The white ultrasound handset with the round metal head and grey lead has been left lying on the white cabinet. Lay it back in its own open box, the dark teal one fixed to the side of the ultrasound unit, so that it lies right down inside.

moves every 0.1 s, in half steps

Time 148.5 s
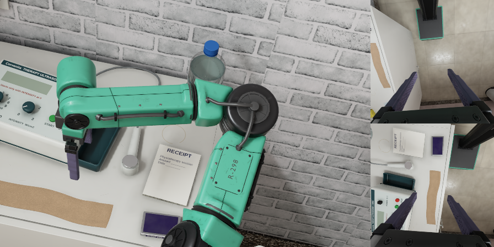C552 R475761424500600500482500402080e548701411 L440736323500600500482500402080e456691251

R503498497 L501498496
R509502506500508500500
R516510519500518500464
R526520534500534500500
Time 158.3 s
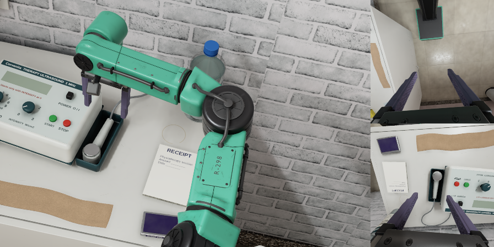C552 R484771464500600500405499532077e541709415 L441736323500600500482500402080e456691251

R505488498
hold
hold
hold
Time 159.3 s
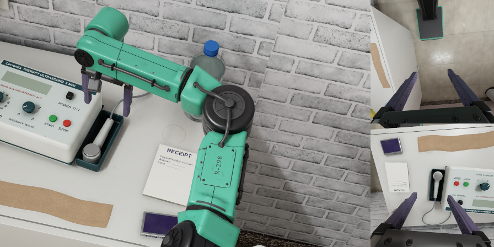C552 R485770465500600500405500533080e541709415 L440736323500600500482500402080e456691251

done
